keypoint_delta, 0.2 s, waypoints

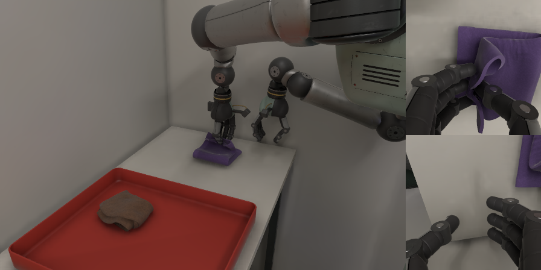R 225 479 1004, -7 100 5, -89 -8 45, 35, tips 0 -27 145, 23 25 147, 0 25 146, -23 25 146. L 68 506 1036, 1 100 4, -50 4 -87, 5, tips 0 10 144, 23 -6 145, 0 -12 147, -23 -5 145. Base. Camera 1357, 0 43 90, 100 0 0

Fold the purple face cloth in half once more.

R500500500504500498496500502t500500500i500500500m500501500r500500500 L500500500502501504498501495t500496498i500498501m500504499r500498501 B500500500
